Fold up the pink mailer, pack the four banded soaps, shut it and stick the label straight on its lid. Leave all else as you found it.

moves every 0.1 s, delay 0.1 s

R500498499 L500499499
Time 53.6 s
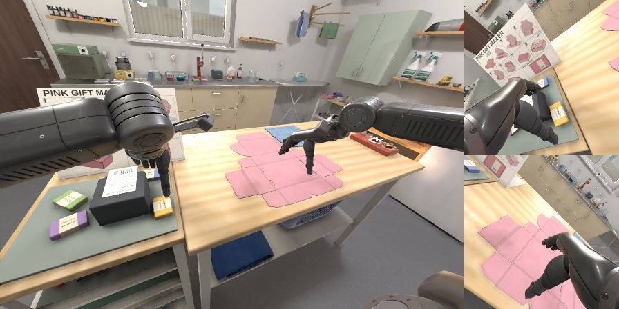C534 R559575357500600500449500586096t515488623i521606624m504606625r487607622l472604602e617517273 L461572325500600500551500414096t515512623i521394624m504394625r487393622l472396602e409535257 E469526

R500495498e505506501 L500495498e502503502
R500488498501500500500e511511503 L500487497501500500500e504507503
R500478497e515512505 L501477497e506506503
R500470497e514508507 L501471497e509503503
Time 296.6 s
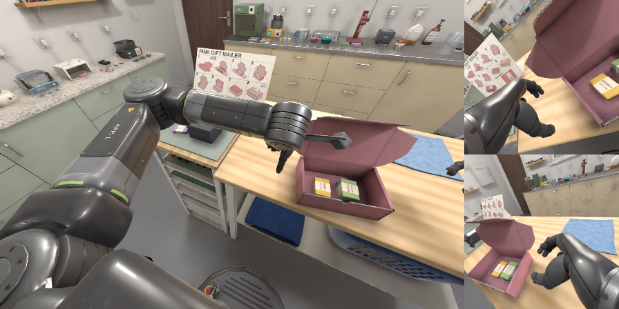C547 R637585303423561519524500597042t515518624i524575626m506575625r490540566l479539560e633563202 L532594331500600500471500404072t515496625i524409626m506410625r490460566l478461560e450548334 E524544

L446500530e438503490
L447500534e441507486
L448501536500499500500e444509483
L449500538500498500500e449505480
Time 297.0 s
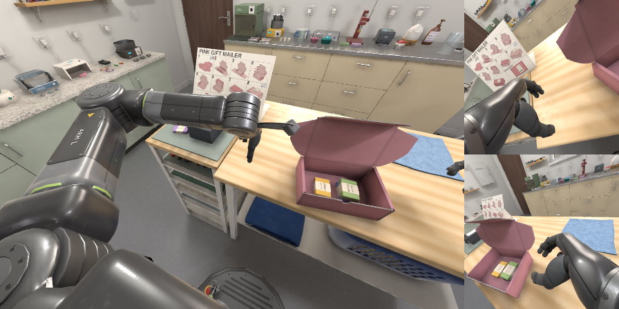C547 R637585303423561519524500597042t515518624i524575626m506575625r490540566l479539560e633563202 L512594342500600500473500404072t515496625i524409626m506410625r490460566l478461560e426550330 E524544

L449501538e454502478
L450500538500498500500
L450501539
L451500539500498500500
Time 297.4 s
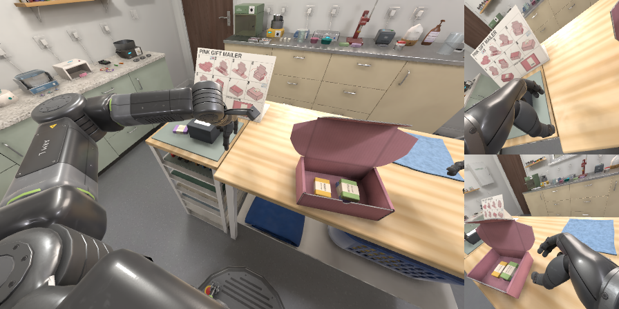C547 R638586303423561519524500597042t515518624i524575626m506575625r490540566l479539560e633563202 L493595357500600500475500403072t515496625i524409626m506410625r490460566l478461560e408551322 E524544

L450501539
L450501538
L450501538500499500500
L451500538501498500500
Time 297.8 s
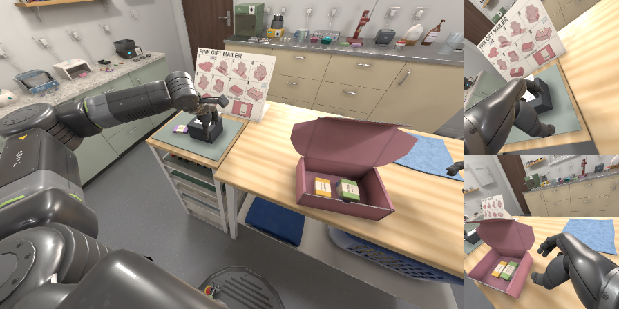C547 R638586303423561519524500597042t515518624i524575626m506575625r490540566l479539560e633563202 L475595372500600499477499403072t515496625i524409626m506410625r490460566l478461560e397553314 E524544

L451500539e488498489
L451500538e491497491
L450500538500499500500
L450500538500498500500
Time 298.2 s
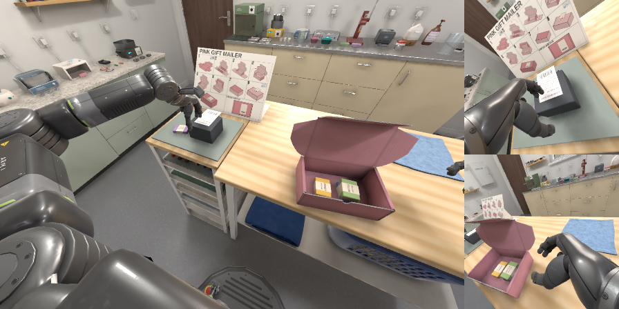C547 R638585303423561519524500597042t515518624i524575626m506575625r490540566l479539560e633563202 L457596386500600500478500402072t515496625i524409626m506409625r490460566l478461560e392552310 E524544

L451501538
L454500537501498500500
L469500524
L485499511
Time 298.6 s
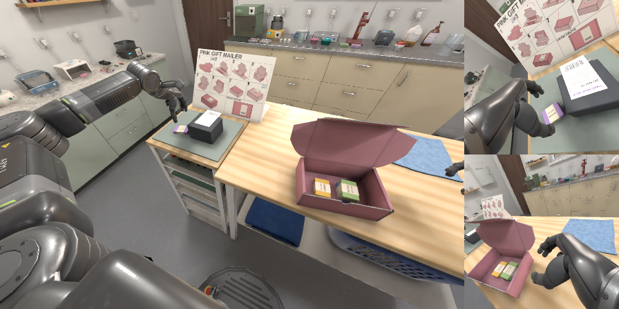C547 R638586303423561519524500597042t515518624i524575626m506575625r490540566l479539560e633564202 L439597401500600499480499402072t515496625i524409626m506409625r490460566l478461560e393554310 E524544

hold
hold
hold
hold
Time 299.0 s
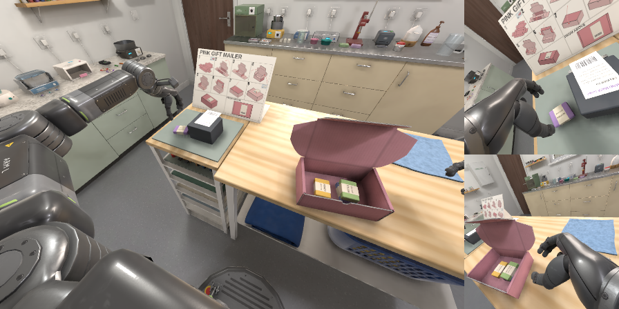C547 R638586303423561519524500597042t515518624i524575626m506575625r490540566l479539560e633564202 L435597404500600500481500402072t515496625i524409626m506409625r490460566l478461560e393554311 E524544

L500499499
L501499499
hold
hold
L501520499500498500500
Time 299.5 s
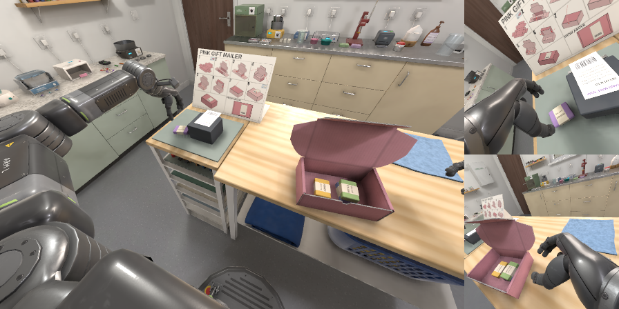C547 R638586303423561519524500597042t515518624i524575626m506575625r490540566l479539560e633564202 L435597404500600500481500402072t515496625i524409626m506409625r490460566l478461560e393554311 E524544

L502540500500497500500
L502552499500497500500
L501547500t500498500i500501500m500503500e502509502
L500538499t500496500i500504500m500505500
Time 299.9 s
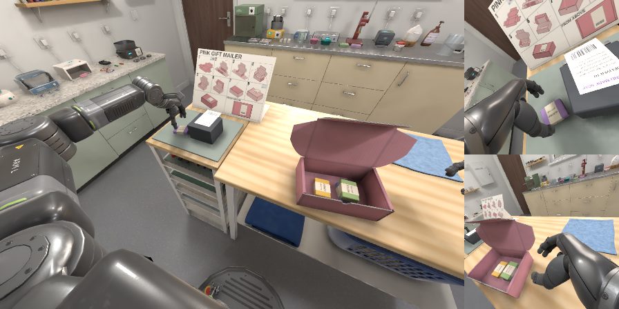C547 R638586303423561519524500597042t515518624i524575626m506575625r490540566l479539560e633564202 L436611404500600500484500401072t515496625i524409626m506409625r490460566l478461560e394557311 E524544

L500529499t500496500m500505500
L500515499t500496500i500504500m500504500
Lt500499500i500499500m500501500
Lt500492500i500503500m500504500r500499499l500500499
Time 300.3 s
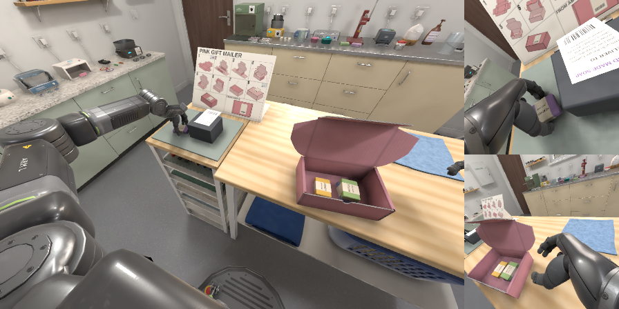C547 R638585303423561519524500597042t515518624i524575626m506575625r490540566l479539560e633563202 L436620404500600500484500401063t515493625i524414626m506415625r490460566l478461560e395559312 E524544

Lt501481499i499508500m500509499r500500497l501500497
L499501499t502470495i499515499m500515497
Lt502466493i499516498m500516497r500500497
Lt502471492i499518497m500518496r500500497l501500497
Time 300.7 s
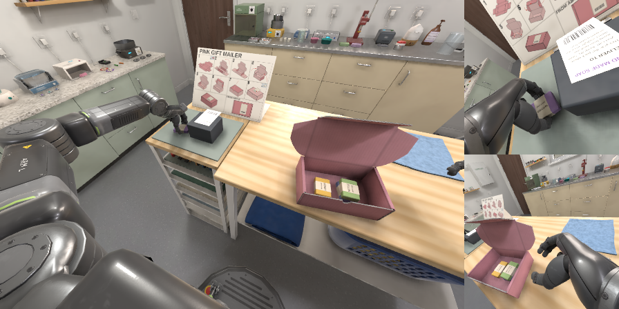C547 R638585303423561519524500597042t515518624i524575626m506575625r490540566l479539560e633563202 L436620404500600500484500401043t516479624i523420626m506421624r491460563l479461557e394559312 E524544

Li499518497m499519496
Lt501472491m499520495r500500497
Lm499518495r500500497l500500498
Lt501473492i499515497m500517495l500500498
L499489498t501476494i499513498m500515496r499499498l500499498
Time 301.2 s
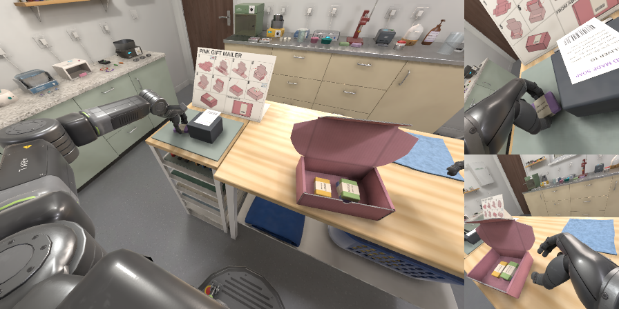C547 R638585303423561519524500597042t515518624i524575626m506575625r490540566l479539560e633563202 L436620404500600500484500401042t516480624i523422625m506423625r491460560l479461554e394559312 E524544

L499468498t501477494i500512498r499499498
L502447497t500479495i500511498m500513497l500499499
L507439493t500481496i500509499m500512498r500499499l500499499
L518445485t500483497i499508499m500511498l500499499
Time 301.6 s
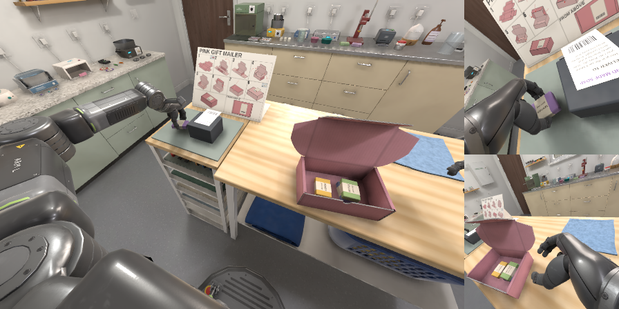C547 R638585303423561519524500597042t515518624i524575626m506575625r490540566l479539560e633563201 L436611403500600500484500401042t516480624i524423625m506423625r490460557l479460552e394556311 E524544

L529459476t500484497i499507499r500498499
L539475467t501484497m499510497l500499499e498491498
L545488462499501500500i500506499
L547495461t501482496r500499499
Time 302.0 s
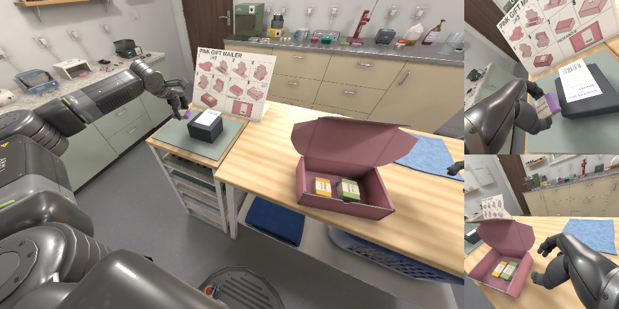C547 R638585303423561519524500597042t515518624i524575626m506575625r490540566l479539560e633563202 L446595396500600501484501401043t515482624i523423625m507424625r490458556l478459551e392553310 E524544

L548499461499502500500t501481496i499507499m500510497
L548499461t501480496i499508499m500511497
L548499461t501479495i499509499
L548499461500501500500t501478495m500512497e516496514
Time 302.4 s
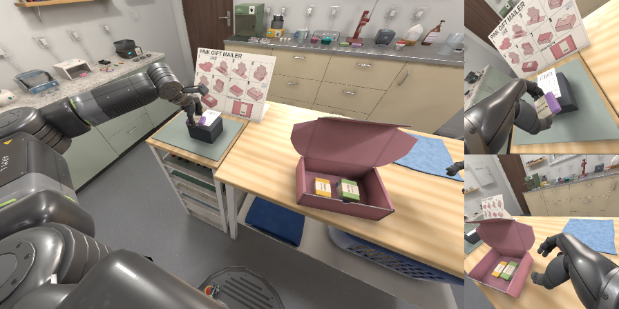C547 R638586303423561519524500597042t515518624i524575626m506575625r490540566l479539560e633564202 L464594382500600500482500402043t516481624i523423625m506424625r490457556l478458551e394552312 E524544

L547499461
L547499460500501500500
L547499460
L547499461499502500500
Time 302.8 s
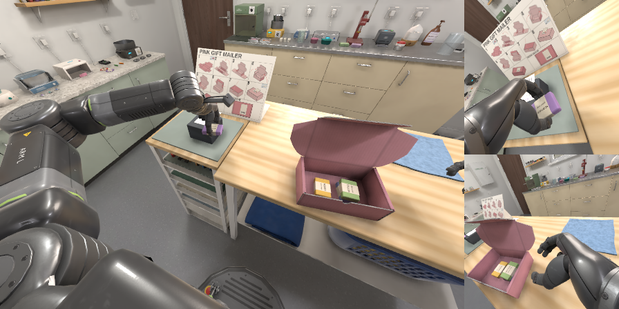C547 R638586303423561519524500597042t515518624i524575626m506575625r490540566l479539560e633564202 L482594367500600500482500402043t516481624i523423625m507424625r490457556l478458551e402551318 E524544

L547499461t501479496e538497522
L547500461e543496522
L546499461500501500500e546496520
L547498462t501480496i499508499m499511497e550499519
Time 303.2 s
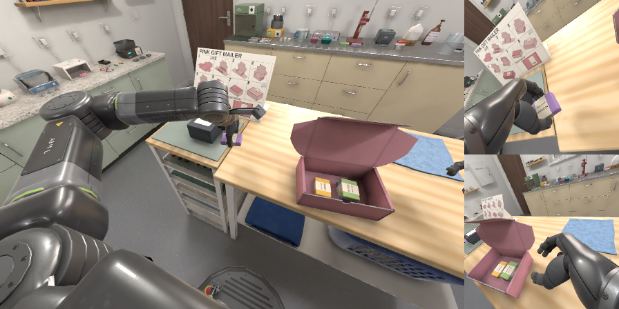C547 R638586303423561519524500597042t515518624i524575626m506575625r490540566l479539560e633564202 L497594354500600500480500402043t516481624i523423625m507424625r490457556l478458551e415551326 E524544

L549499463e555498517
L551501465500501500500t501482496i500507499e560498514
L552500469t501481496e563496509
L554500472500502500500
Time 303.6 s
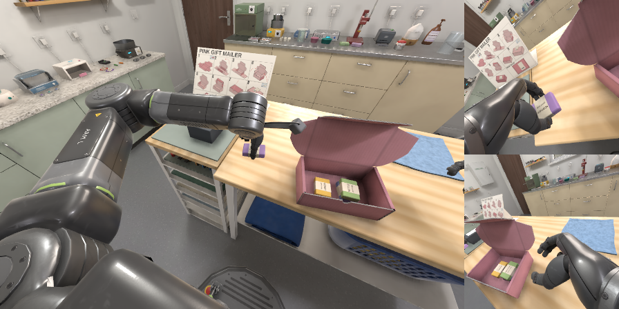C547 R638585303423561519524500597042t515518624i524575626m506575625r490540566l479539560e633563202 L518594339500600500479500402043t516481624i523423625m506424625r490457556l478458551e435550332 E524544

L554502476
L556503480
L557503485500501499500
L558503487e558500488
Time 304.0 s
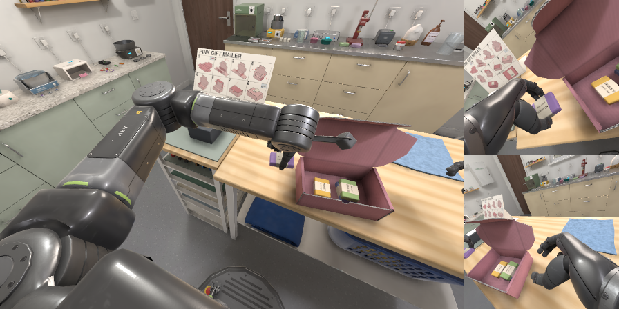C547 R637586303423561519524500597042t515518624i524575626m506575625r490540566l479539560e633563202 L539595330499600500478500403043t516481624i524423625m506424625r490457556l478458551e459550333 E524544

L559503489500501499500e557498484
L559503489500501499500e556499480
L559502490e555501476
L546502492e542501479
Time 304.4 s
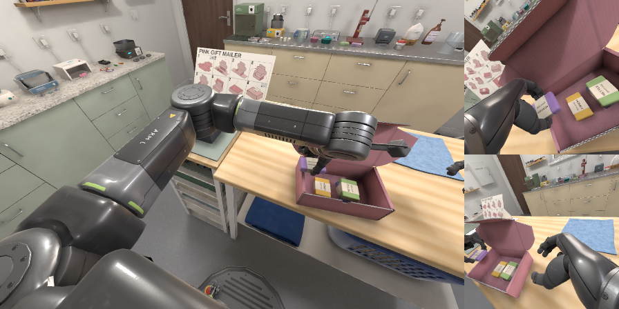C547 R637585303423561519524500597042t515518624i524575626m506575625r490540566l479539560e632563202 L562597325499600499477499403043t516481624i524423625m506424625r490457556l478458551e480550327 E524544

L526501495501501499500
hold
hold
hold
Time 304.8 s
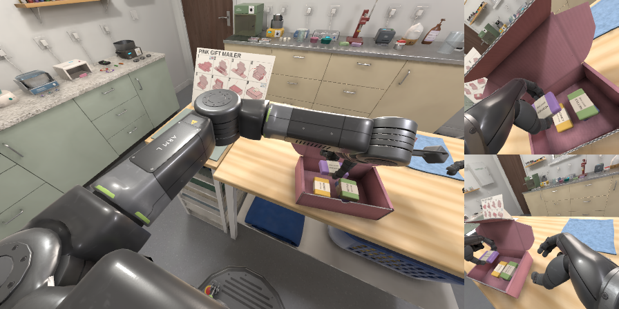C547 R637586303423561519524500597042t515518624i524575626m506575625r490540566l479539560e632563202 L574598323499600500476500403043t516481624i524423625m506424625r490457556l478458551e491550322 E524544

hold
hold
L499516500
L499532500
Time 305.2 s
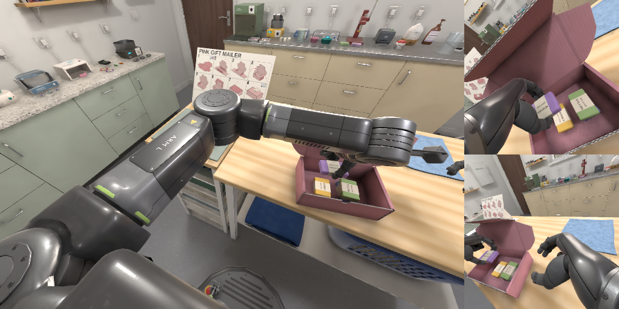C547 R637585303423561519524500597042t515518624i524575626m506575625r490540566l479539560e632563202 L574598323500600500475500403043t516481624i524423625m506424625r490457556l478458551e491550322 E524544

L498540500
L499534500
L499527499
L498523499
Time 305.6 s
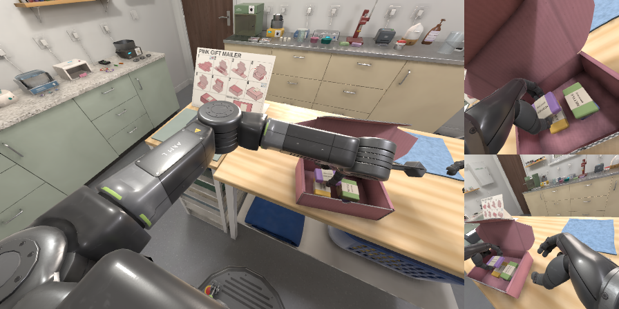C547 R637585303423561519524500597042t515518624i524575626m506575625r490540566l479539560e632563202 L574609323500600500475500403043t516481624i524423625m506424625r490457556l478458551e491558322 E524544

L498516499e501517497
L498511500e501516497
L499505500e502512497
Le502506498
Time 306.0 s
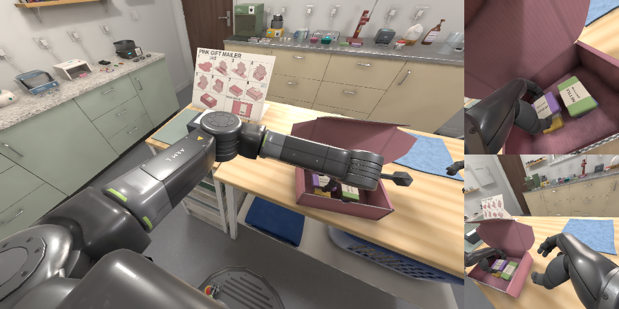C547 R637585303423561519524500597042t515518624i524575626m506575625r490540566l479539560e632563202 L574617324500600500475500403043t516481624i524423625m506424625r490457556l478458551e491564322 E524544

hold
hold
R500501520501504502500 Lt501480496i499508499m500512497
R501502540502508504500
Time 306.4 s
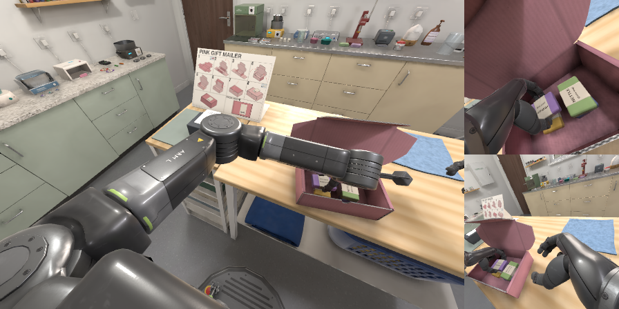C547 R637586303423561519524500597042t515518624i524575626m506575625r490540566l479539560e633563202 L574617324500600500475500403043t515482624i524423625m506424625r490457556l478458551e491565322 E524544

R501504555502511506500
R502505556502511506500
R504508555501509505500
R506511554501506503500 Lt502479496
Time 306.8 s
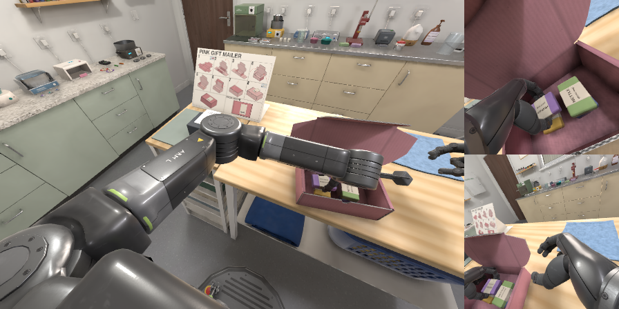C547 R638587320422556529535500594042t515518624i524575626m506575625r490540566l479539560e632567215 L574617324500600500475500403043t515482624i523424625m506424625r490457556l478458551e491565322 E524544

R507514553501504501500e484503561
R504516549e479499562
R487513534e488502532
R468508515
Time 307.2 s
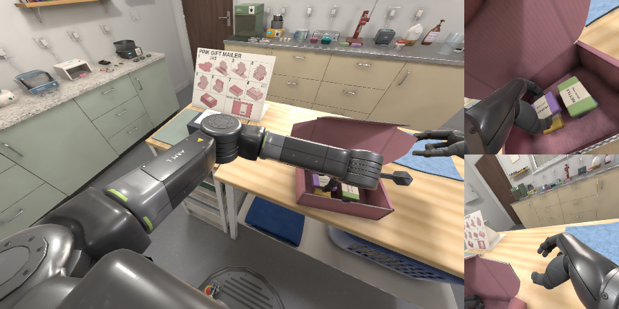C547 R641592340422553534540500591042t515518624i524575626m506575625r490540566l479539560e626569237 L574617324500600500475500403043t515482624i523424625m506424625r490457556l478458551e491565321 E524544

R462501489500500500500
R471492466500499500500
R480491457500497500500
R482494460500495500500
